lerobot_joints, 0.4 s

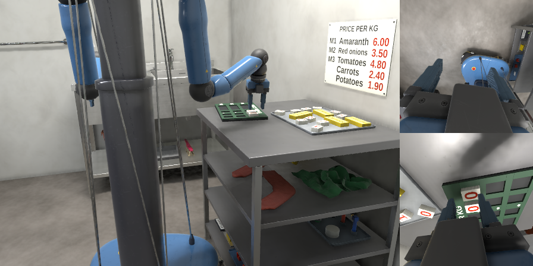R joints 52 -2 117 9 -109 125, 320 -468 883, 17 2 -99, -12 99 0, 47. L joints 12 6 108 0 -114 -12, 450 294 882, 0 0 -100, 0 -100 0, 94. Torso joints 705. Base. Camera -1142 -297 1216, 95 6 -30, 5 -100 -3
{"right_j1.pos": 51.8, "right_j2.pos": -2.3, "right_j3.pos": 116.8, "right_j4.pos": 9.0, "right_j5.pos": -109.1, "right_j6.pos": 124.8, "right_grip.pos": 50, "left_j1.pos": 11.9, "left_j2.pos": 5.6, "left_j3.pos": 108.2, "left_j4.pos": 0.0, "left_j5.pos": -113.8, "left_j6.pos": -11.9, "left_grip.pos": 100, "t1.pos": 704.8, "forward.pos": 0.0, "left.pos": 0.0, "turn_left.pos": 0.0}

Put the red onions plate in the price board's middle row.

{"right_j1.pos": 62.0, "right_j2.pos": 7.9, "right_j3.pos": 107.3, "right_j4.pos": 7.6, "right_j5.pos": -111.6, "right_j6.pos": 112.3, "right_grip.pos": 57, "left_j1.pos": 11.9, "left_j2.pos": 5.6, "left_j3.pos": 108.3, "left_j4.pos": 0.0, "left_j5.pos": -113.8, "left_j6.pos": -11.9, "left_grip.pos": 100, "t1.pos": 704.8, "forward.pos": -0.1, "left.pos": 0.0, "turn_left.pos": 0.0}
